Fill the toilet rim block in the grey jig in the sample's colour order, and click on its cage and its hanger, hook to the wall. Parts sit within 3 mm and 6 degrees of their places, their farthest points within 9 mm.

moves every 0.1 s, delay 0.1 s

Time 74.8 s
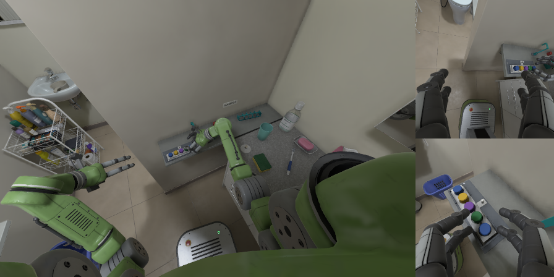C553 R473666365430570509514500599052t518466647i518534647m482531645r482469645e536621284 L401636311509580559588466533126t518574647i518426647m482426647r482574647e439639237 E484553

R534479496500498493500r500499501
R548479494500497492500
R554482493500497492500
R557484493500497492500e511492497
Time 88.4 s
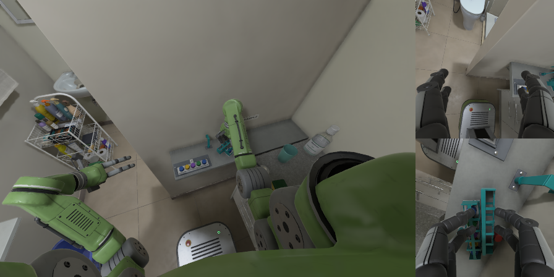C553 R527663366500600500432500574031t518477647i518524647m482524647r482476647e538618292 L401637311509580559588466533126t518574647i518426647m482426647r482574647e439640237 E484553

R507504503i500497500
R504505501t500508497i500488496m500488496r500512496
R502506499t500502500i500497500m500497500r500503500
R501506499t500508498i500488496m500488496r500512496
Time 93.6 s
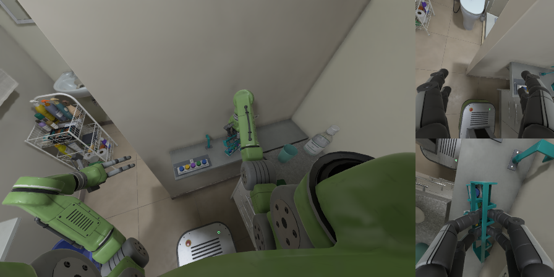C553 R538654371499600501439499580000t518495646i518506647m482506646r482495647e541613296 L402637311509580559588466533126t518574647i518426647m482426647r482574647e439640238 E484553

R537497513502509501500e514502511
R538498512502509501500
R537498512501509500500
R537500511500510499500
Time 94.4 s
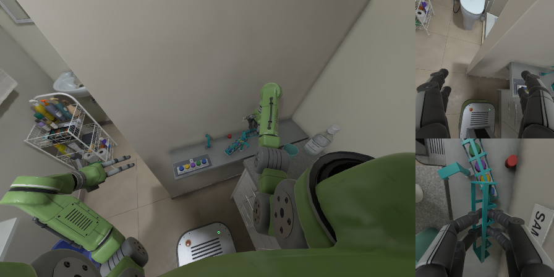C553 R567653381499600502461498592000t518495646i518506647m482506646r482495647e553609306 L401636311509580559588466533126t518574647i518426647m482426647r482574647e438639238 E484553

R535506507499510499500
R529509506499510499500
R520514504499507498500
R512518502
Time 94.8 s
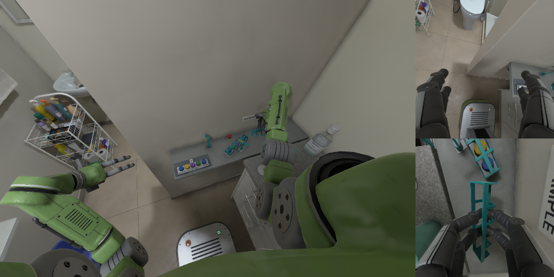C553 R582657385499600499477501597000t518495646i518505647m482506646r482495647e560606311 L401636311509580559588466533126t518574647i518426647m482426647r482574647e438639238 E484553

R505519500
R501517499
R500514499
R500512498
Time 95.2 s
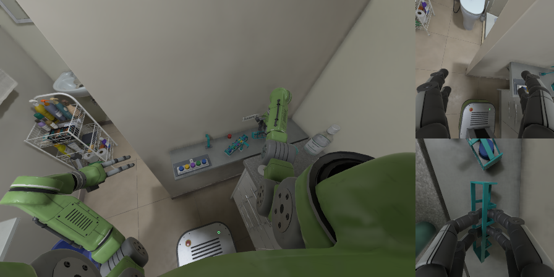C553 R585665385501600499478501597000t518495646i518505647m482506646r482495647e561608313 L401636311509580559588466533126t518574647i518426647m482426647r482574647e438639238 E484553

R499509499
R499508498
R499504499
R500501499
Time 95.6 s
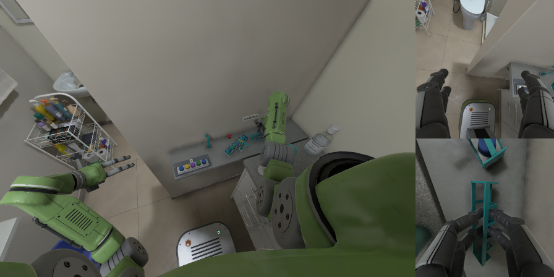C553 R585669385501600499478501597000t518495646i518506647m482506646r482495647e561610312 L401636311509580559588466533126t518574647i518426647m482426647r482574647e438639238 E484553

hold
hold
hold
hold
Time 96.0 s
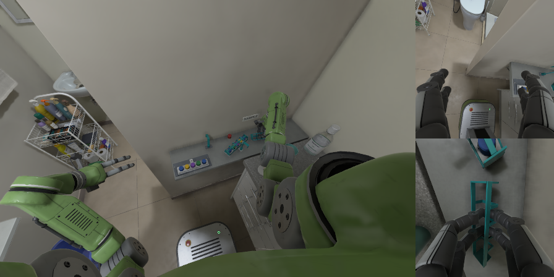C553 R585669385501600499478501597000t518495646i518506647m482506646r482495647e561611312 L401636311509580559588466533126t518574647i518426647m482426647r482574647e438639238 E484553

R499499498t500509496i500487494m500487494r500513494
Rt500503499i500495498m500495498r500505498
Ri500496498m500496498r500504498
Rt500502499
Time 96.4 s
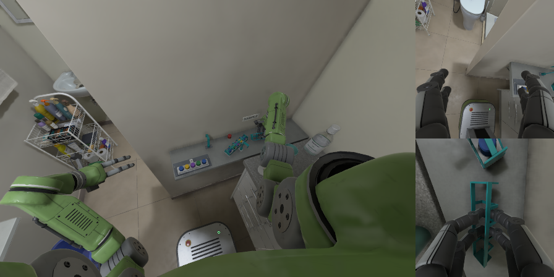C553 R585669385501600499477501597000t518494647i518506647m482506647r482495647e561611312 L401636311509580559588466533126t518574647i518426647m482426647r482574647e438639238 E484553

Rt500503498
hold
R500499498t500503498i500496498m500496498r500504498
R500499495
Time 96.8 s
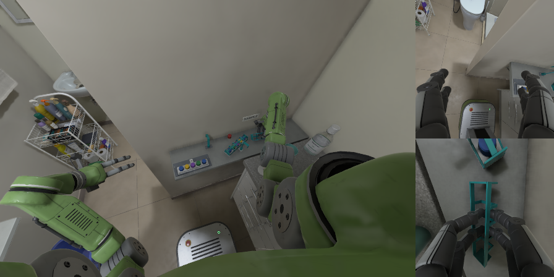C553 R585669385501600499477501597000t518494646i518506647m482507646r482494647e561611312 L401636311509580559588466533126t518574647i518426647m482426647r482574647e438639238 E484553

R501499493500501500500
R501498492500502500500t500502499
R501499491500502500500r500504498
R501499491500502500500
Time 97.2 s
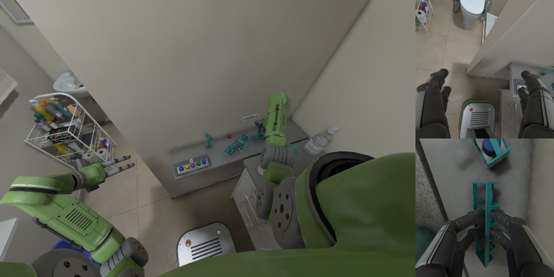C553 R585669383501600499479501598000t518493646i518506646m482507646r482494647e561612310 L401636311509580559588466533126t518574647i518426647m482426647r482574647e438639238 E484553

R501500491500502500500
R501500491500502500500
R501500491
R501500492500502500500
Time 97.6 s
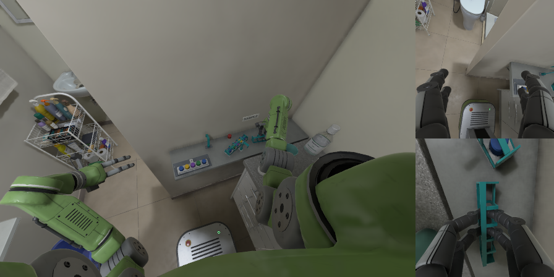C553 R586669380501600499482501598000t518493646i518506646m482507646r482494646e560613307 L401636311509580559588466533126t518574647i518426647m482426647r482574647e438639238 E484553

R501500493
R501500495
hold
Rm500497498r500503498
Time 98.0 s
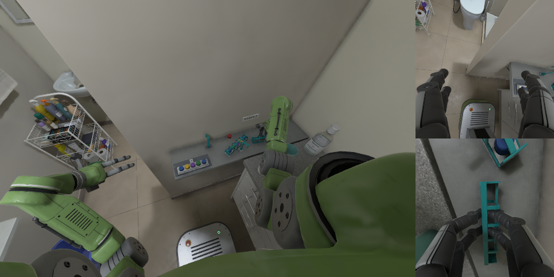C553 R586669378501600499483501599000t518493646i518506646m482507646r482494646e560614306 L401636311509580559588466533126t518574647i518426647m482426647r482574647e438639238 E484553

hold
hold
R500498499t500501499i500497499r500503499
Rt500494500i500505500m500505500r500495500
R500496499t500483501i500517501m500517501r500483501
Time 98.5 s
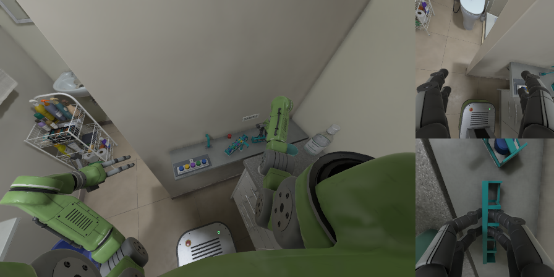C553 R586669378501600499483501599000t518493646i518506646m482507646r482494646e560614305 L401636311509580559588466533126t518574647i518426647m482426647r482574647e438639238 E484553

R499496499t500479500i500522500m500522501r500477500
R499495499t500484500r500481501
R499495499i500510500m500510500r500490500
R500494499t500498500m500503500
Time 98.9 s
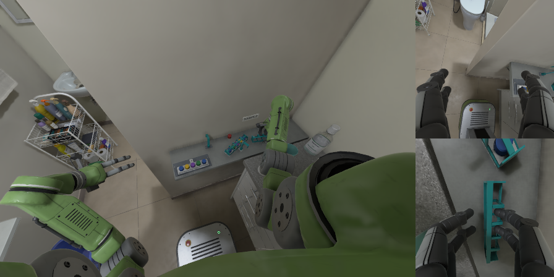C553 R586668378501600499483501599038t518472646i518526647m482527647r482473647e560613306 L401636311509580559588466533126t518574647i518426647m482426647r482574647e438639238 E484553

R500495499i500501500
R500497500t500501500r500501500
R499498501m500499500
R499499502
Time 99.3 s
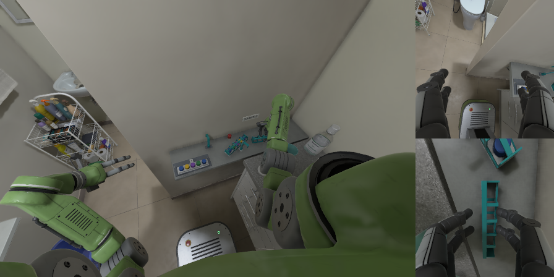C553 R586667378501600499483501599040t518472647i518528647m482529647r482472647e560613306 L401636311509580559588466533126t518574647i518426647m482426647r482574647e438639238 E484553

R499499503t500501500i500499500m500499500r500501500
R499499503499499500500m500499500
R500499503
R501499502
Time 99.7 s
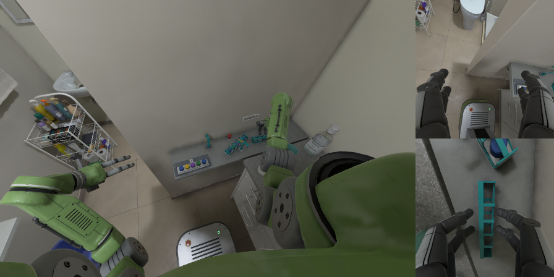C553 R586666380501600498483502598039t518473646i518527647m482528647r482473647e561612308 L401636311509580559588466533126t518574647i518426647m482426647r482574647e438639238 E484553

R503499501
R506499501
R507500500499501500500
R507499500
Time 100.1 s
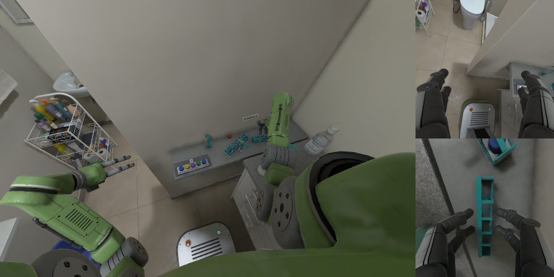C553 R587667381501600498482502598039t518473646i518527647m482527647r482473647e562611309 L401636311509580559588466533126t518574647i518426647m482426647r482574647e438639238 E484553

R506499500
hold
R501499499
hold
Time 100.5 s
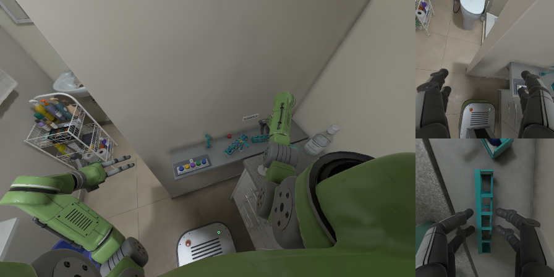C553 R589667381501600497483503599039t518473646i518527647m482527647r482473647e563610310 L401636311509580559588466533126t518574647i518426647m482426647r482574647e438639238 E484553

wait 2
R499499499500501500500t500505500i500495500m500495500r500505500
R498499499500502500500
Rt500502500i500499500m500499500r500501500
R499499498500501500500t500504499i500494499m500494499r500506499
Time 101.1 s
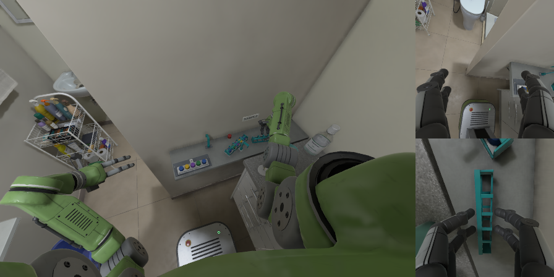C553 R589667381501600497484503599034t518475647i518525647m482525647r482475647e563610310 L401636311509580559588466533126t518574647i518426647m482426647r482574647e438639238 E484553

Rt500501500i500499500m500499500r500501500
Rt500503499i500495499m500495499r500505499
Rt500500501i500501500m500500501r500500501
hold
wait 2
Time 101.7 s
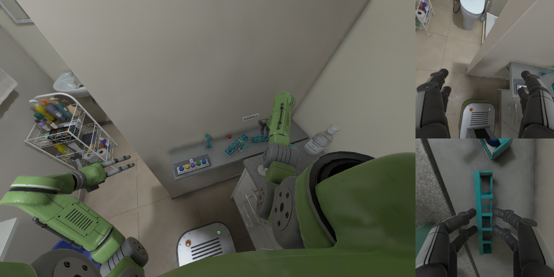C553 R589667381501600497485503599028t518478647i518522646m482522647r482478647e563610310 L401636311509580559588466533126t518574647i518426647m482426647r482574647e438639238 E484553

Ri500499500m500500499r500500499
hold
R500498499
R500497499
R500496499
hold
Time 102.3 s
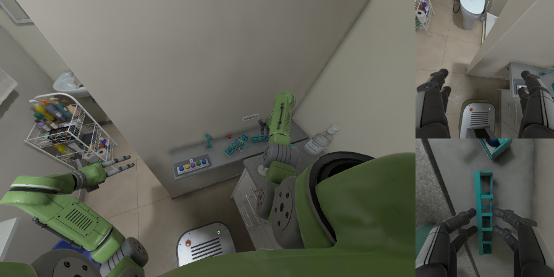C553 R589666381501600497485503599028t518478647i518522646m482522646r482478646e563610310 L401636311509580559588466533126t518574647i518426647m482426647r482574647e438639238 E484553

R499498499
hold
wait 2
R500498499504501500500
R500497499508501500500
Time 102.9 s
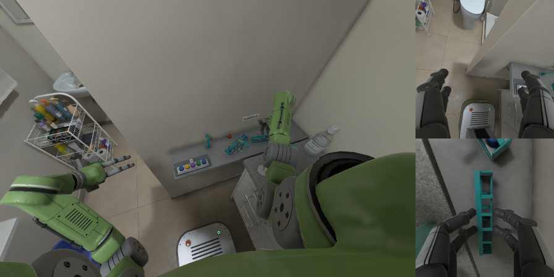C553 R589666381501600497485503599028t518478647i518522646m482522646r482478646e563609310 L401636311509580559588466533126t518574647i518426647m482426647r482574647e438639238 E484553

R499496499512502500500
R499497499516503501500
R499498499518504501500
R499499500519504501500
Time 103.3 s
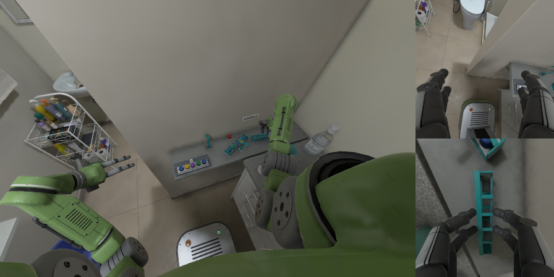C553 R589665382500599512488488599028t518478647i518522646m482522646r482478646e561615303 L401636311509580559588466533126t518574647i518426647m482426647r482574647e438639238 E484553

R498500501520504501500
R498501501520504501500
R499501500520504501500
R498501500520503501500
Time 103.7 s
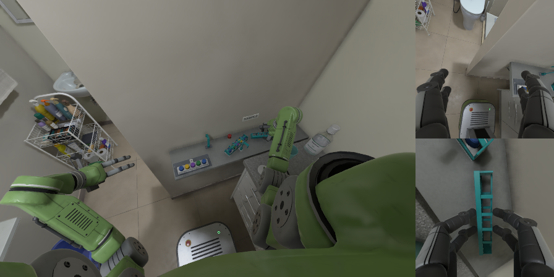C553 R589665383500593536493464593028t518478647i518522646m482522646r482478646e558624290 L401636311509580559588466533126t518574647i518426647m482426647r482574647e438639238 E484553

R498503500520503501500
R498505501519504501500
R498504501518504501500
R498504501516503501500
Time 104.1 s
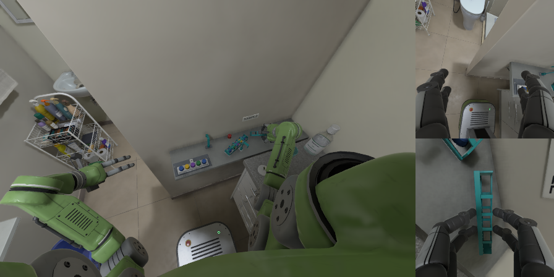C553 R588666385502578562499438578028t518478647i518522646m482522646r482478646e554632278 L401636311509580559588466533126t518574647i518426647m482426647r482574647e438639238 E484553

R499504500513502501500
R499504500509501500500
R499503500505501500500
R500502500
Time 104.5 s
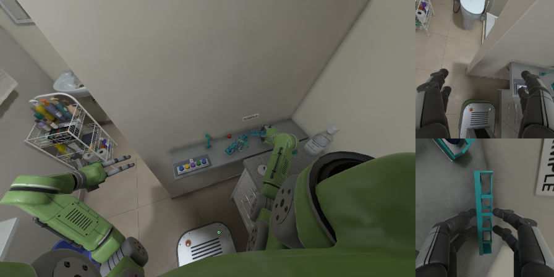C553 R588667385503567575502425566028t518478647i518522646m482522646r482478646e550636270 L401636311509580559588466533126t518574647i518426647m482426647r482574647e438639238 E484553

hold
hold
hold
R500499498499500500500t500495499i500505500m500505500r500495500
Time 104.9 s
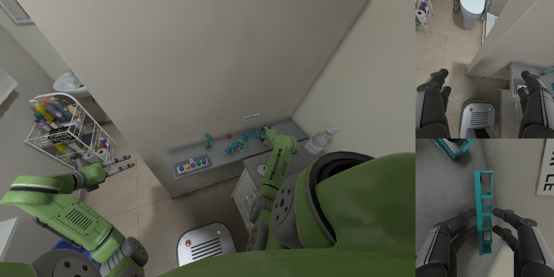C553 R587668386504564576503424564028t518478647i518522646m482522646r482478646e550637270 L401636311509580559588466533126t518574647i518426647m482426647r482574647e438639238 E484553

R500499497498501500500t500489499i500511500m500511500r500489500
R499499496496501500500t500488499i500512500m500512500r500488500
R499499496495501500500t500492500i500509500
R500498497493500501500
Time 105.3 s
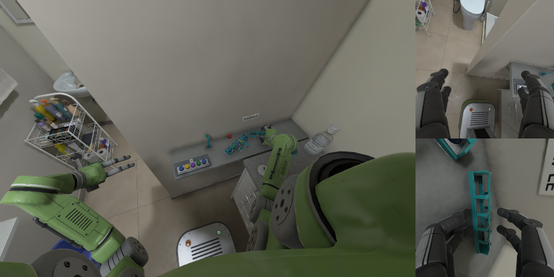C553 R587668385504567574503425567046t518469646i518530647m482531646r482469646e550636270 L401636311509580559588466533126t518574647i518426647m482426647r482574647e438639238 E484553

R500498497491500501500
R500496499488500501500
R500497500484500501500
R501495503482500501500
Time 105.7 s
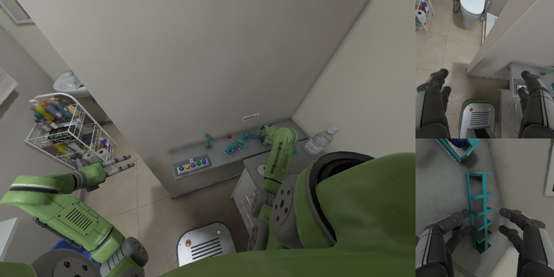C553 R587668384504575566504434575053t518465646i518535647m482535646r482465646e552634274 L401636311509580559588466533126t518574647i518426647m482426647r482574647e438639238 E484553

R500496504481500501500
R500496505480500501500
R500496505480500501500
R501496504480500501500
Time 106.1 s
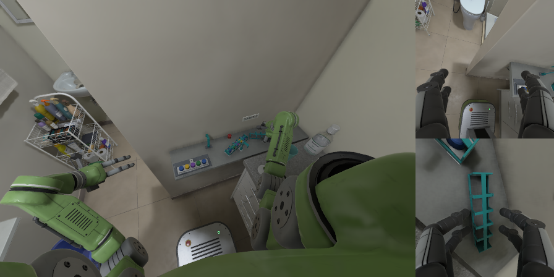C553 R587667385502590544505456590053t518465646i518535647m482535646r482465646e556626288 L401636311509580559588466533126t518574647i518426647m482426647r482574647e438639238 E484553

R501497504480500501500
R500498503481500501500
R500498502483500501500
R499498501488500501500
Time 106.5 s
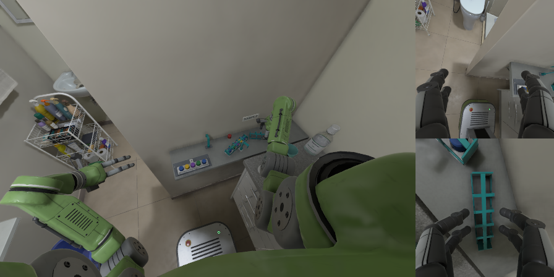C553 R587666386501599514505486599053t518465646i518535647m482535646r482465646e561615304 L401636311509580559588466533126t518574647i518426647m482426647r482574647e438639238 E484553

R499498500493500500500
hold
R500498498
hold
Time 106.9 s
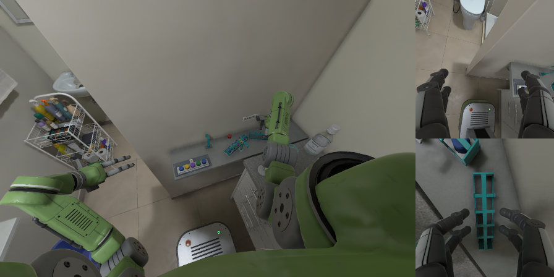C553 R587666386501600504505495600053t518465646i518535647m482535646r482465646e562609310 L401636311509580559588466533126t518574647i518426647m482426647r482574647e438639237 E484553

hold
hold
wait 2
R500502499
R500505500
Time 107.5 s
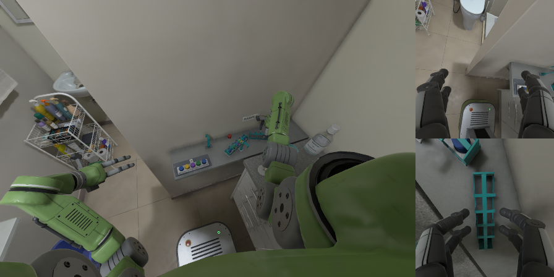C553 R587666386501600505505495600053t518465646i518535647m482535646r482465646e562609310 L401636311509580559588466533126t518574647i518426647m482426647r482574647e438639238 E484553

R500509500
R500511500
R500510499
R500507499
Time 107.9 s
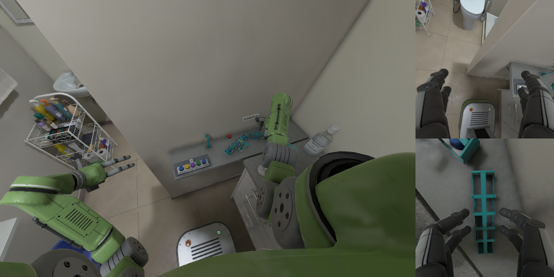C553 R588670387501600505505495600053t518465646i518535647m482535646r482465646e562610311 L401636311509580559588466533126t518574647i518426647m482426647r482574647e438639238 E484553

hold
hold
hold
Rt500505500i500495500m500495500r500505500
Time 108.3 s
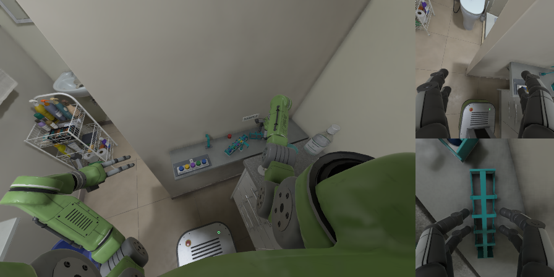C553 R588672387501600505505495600053t518465646i518535647m482535646r482465646e562611311 L401636311509580559588466533126t518574647i518426647m482426647r482574647e438639238 E484553

R499500499
Rt500505500i500495500
Rt500505500i500495500m500495500r500505500
Rt500505500i500495500m500495500r500505500
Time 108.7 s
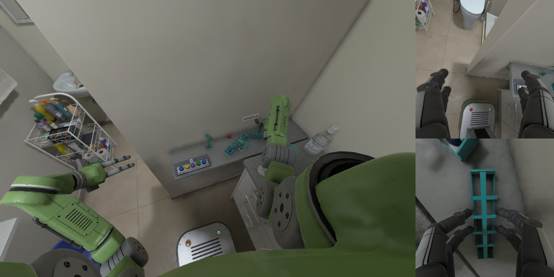C553 R588672387501600505505495600044t518470646i518530647m482530646r482469646e562611311 L401636311509580559588466533126t518574647i518426647m482426647r482574647e438639238 E484553

Rt500501500i500499500m500499500r500501500
Rt500507498i500488497m500489497r500511497
Rt500516494i500476491m500477492r500523492
R500495499t500522492i500468487m500469488r500531488
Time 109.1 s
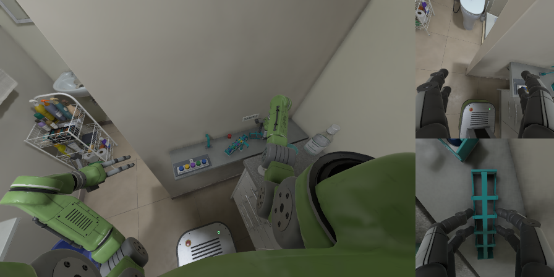C553 R588672387501600505505495600037t518474646i518527646m482526646r482473646e562611311 L401636311509580559588466533126t518574647i518426647m482426647r482574647e438639238 E484553

R500490499i500471489m500472490r500528489
R500484498t500519493i500473490m500474490r500527490
R500480498t500518494i500475491m500476492r500526491
R499482499t500517494m500477492r500524491
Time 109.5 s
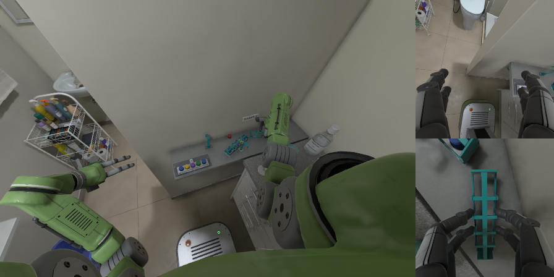C553 R588668387501600505505495600035t519475646i518526646m482525645r482474646e562610310 L401636311509580559588466533126t518574647i518426647m482426647r482574647e438639238 E484553

Rt500516495i500477492m500478493r500524492
R500497499500500501500r500523492
R500499499t500511497i500485496m500486496r500515496
hold
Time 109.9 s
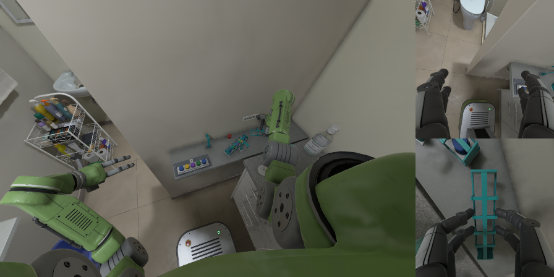C553 R588664387500600505505495600035t519474646i518526646m482525646r482474646e562608311 L401636311509580559588466533126t518574647i518426647m482426647r482574647e438639238 E484553

hold
R497493497t500511497
R492487495500499500500
R480480489500497499500
